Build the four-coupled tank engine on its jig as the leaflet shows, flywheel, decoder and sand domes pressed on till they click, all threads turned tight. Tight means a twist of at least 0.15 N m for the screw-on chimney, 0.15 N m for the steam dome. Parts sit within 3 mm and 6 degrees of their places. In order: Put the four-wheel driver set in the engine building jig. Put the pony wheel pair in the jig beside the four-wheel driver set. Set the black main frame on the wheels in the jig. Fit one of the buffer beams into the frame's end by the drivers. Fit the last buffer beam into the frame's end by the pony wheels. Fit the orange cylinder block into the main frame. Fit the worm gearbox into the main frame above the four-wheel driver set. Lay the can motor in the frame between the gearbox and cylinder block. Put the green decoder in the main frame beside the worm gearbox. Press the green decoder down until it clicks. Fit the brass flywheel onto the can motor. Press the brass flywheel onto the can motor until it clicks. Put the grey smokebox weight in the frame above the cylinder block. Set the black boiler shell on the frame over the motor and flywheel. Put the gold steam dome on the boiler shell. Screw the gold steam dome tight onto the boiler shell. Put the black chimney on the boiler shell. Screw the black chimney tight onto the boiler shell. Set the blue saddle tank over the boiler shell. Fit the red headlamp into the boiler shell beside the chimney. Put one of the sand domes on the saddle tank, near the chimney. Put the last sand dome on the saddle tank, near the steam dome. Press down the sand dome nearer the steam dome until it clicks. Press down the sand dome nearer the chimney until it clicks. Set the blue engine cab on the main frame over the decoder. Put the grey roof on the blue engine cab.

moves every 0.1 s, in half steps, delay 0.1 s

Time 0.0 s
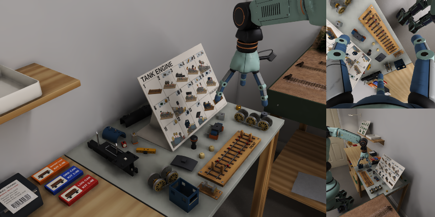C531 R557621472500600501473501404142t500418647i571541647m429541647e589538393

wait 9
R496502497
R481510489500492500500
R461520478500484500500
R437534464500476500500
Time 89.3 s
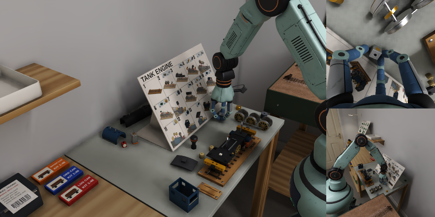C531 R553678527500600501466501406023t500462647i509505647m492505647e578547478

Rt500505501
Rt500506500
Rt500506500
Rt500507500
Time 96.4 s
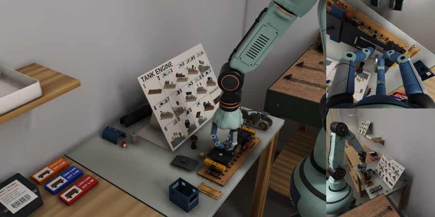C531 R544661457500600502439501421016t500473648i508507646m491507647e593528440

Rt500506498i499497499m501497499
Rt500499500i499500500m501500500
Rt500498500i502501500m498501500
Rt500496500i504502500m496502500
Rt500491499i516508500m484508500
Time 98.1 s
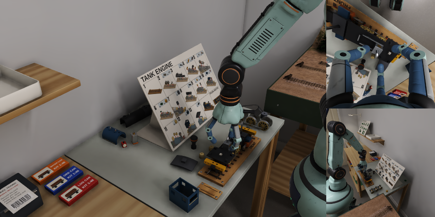C531 R544652457499600502439501421058t500463647i532519646m468519647e599526438

R498464500
R500480500
R500492500
hold
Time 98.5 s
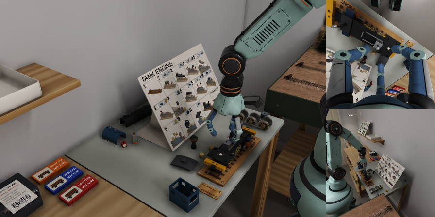C531 R544648457500600502439501421058t500463647i532519646m468519647e604525436

hold
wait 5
Rt500520501i491495501m509495500
Rt500524497i491495500
Rt500533486
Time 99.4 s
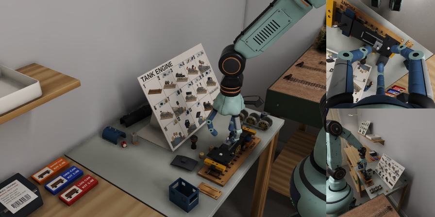C531 R544648457500600502439501421039t500479647i526515647m474515647e604525436

Rt500536475
Rt500530475m501499500
Rt500523478
Rt500516482
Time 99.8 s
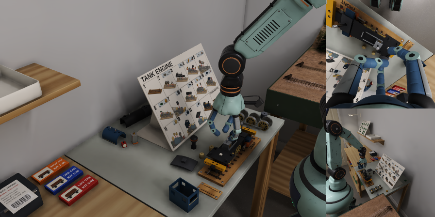C531 R544648457500600502439501421032t500518619i523514646m477514647e604525436

Rt500510485
hold
hold
R475502506504514501500t500500499
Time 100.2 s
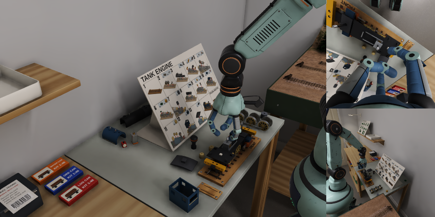C531 R544648457500600502439501421039t500528604i523514646m477513647e604525436

R448504512506530503500
R414506519507548505500
R391508524511562510500
R381510527512570512500
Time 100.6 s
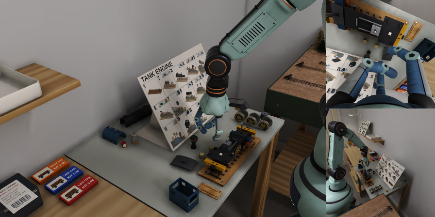C531 R527649461498600508416503446038t500528604i523514646m477513647e591529440

R376510528512574516500
R376510530509574518500
R376510530509574520500
R376510532509574522500
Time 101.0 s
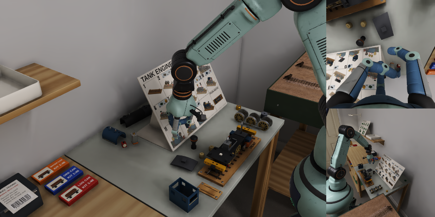C531 R496652469493598519400492505038t500528604i523514646m477513647e572538443

R378510534509574524500
R383514539508574527500
R394516545508574529500
R417518554506572529500
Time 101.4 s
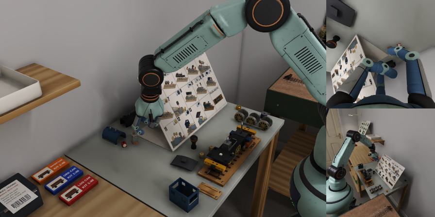C531 R475654477489595528417476551038t500528604i523514646m477513647e555550445

R438524562505570531500
R463530557503562531500
R483534546502552527500
R496532528502534516500
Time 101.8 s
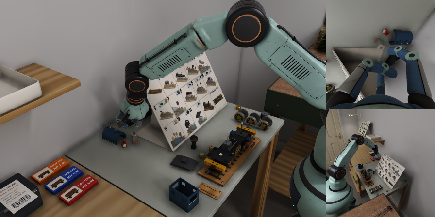C531 R465660489485592536455462581038t500528604i523514646m477513647e548559449

R500528512503516509500
R501516504501506504500
R500506500
R500500500
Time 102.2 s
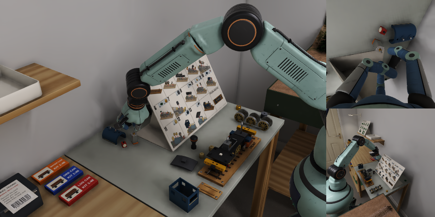C531 R465664490484591537463459584038t500528604i523514646m477513647e547561449

hold
R500502500
R502516500500502502500
R504530501
R504542501
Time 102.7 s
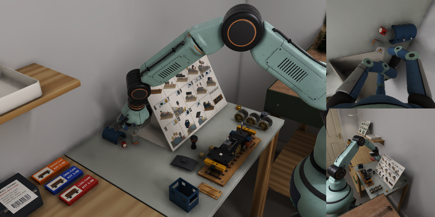C531 R466667490484591537465459584038t500528604i523514646m477513647e546562450

R502546500
R500540500
R500526500
R500514500
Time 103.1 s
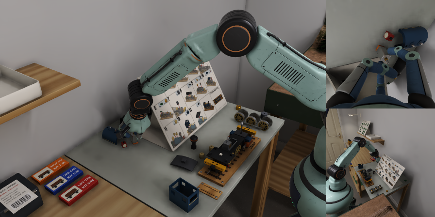C531 R466676491484591538464459584038t500528604i523514646m477513647e543566450

hold
hold
hold
Ri493496501m507496501
Ri486492494m514492494
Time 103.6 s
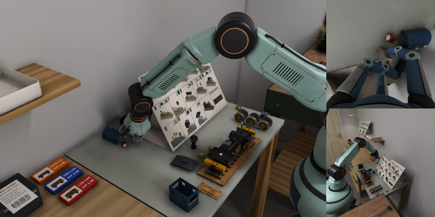C531 R466677491484591537464459584037t500528604i522513647m478513647e543566450

Ri486491493m514492493
Ri486492493m514492493
Ri485495492m515495492
Ri484497492m517498492
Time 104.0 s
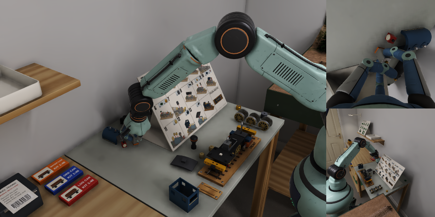C531 R466677491484591537464459584025t500528604i516505644m483505644e543566450

hold
Ri484499492
hold
hold
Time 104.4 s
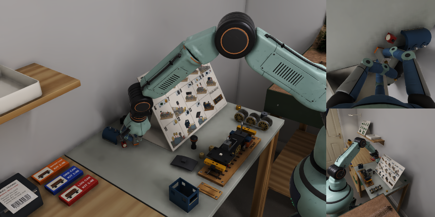C531 R466677491484591537464459584025t500528604i516505643m484505644e543566450

R501482494495504503500
R502464484491506507500
R508448459477512517500
R518442434464520525500
